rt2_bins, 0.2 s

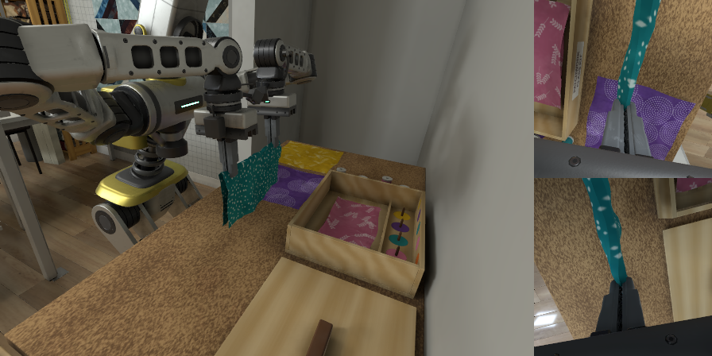R 343 -183 996, 10 -1 -100, 99 -6 10, 2. L 353 14 997, 10 1 -99, -99 6 -10, 2. Base. Camera 610 -636 1241, -34 83 -44, 91 40 5

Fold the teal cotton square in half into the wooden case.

0 137 132 133 128 123 128 255 137 132 133 127 125 128 255 128 128 128
